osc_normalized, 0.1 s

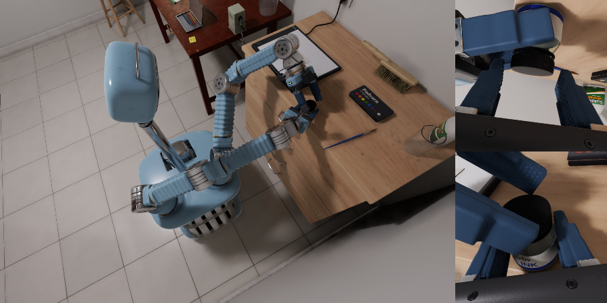R 128 579 30, -33 90 -29, 94 34 0, 50. L 129 578 74, 76 12 -64, -15 99 0, 59. Camera 458 109 745, -41 13 -90, 46 88 -8

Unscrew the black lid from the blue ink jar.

[0.000, 0.002, 0.000, 0.000, 0.000, 0.000, 0.15, 0.001, 0.000, -0.001, 0.000, -0.002, -0.121, -0.25]
